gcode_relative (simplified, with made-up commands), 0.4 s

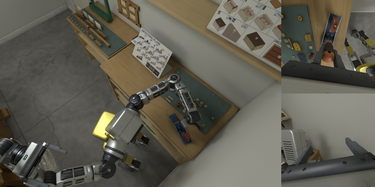R -39 -273 683, 97 6 -24, 8 -99 7, 110. L 411 238 198, -9 9 -99, -64 -77 -1, 31. Base. Camera 314 -164 1321, -23 41 -88, 93 37 -7

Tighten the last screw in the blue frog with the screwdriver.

T2 G91 G1 X-9.5 Y-10.5 Z0.2 A0.0 B-0.1 C45.7 S0.4
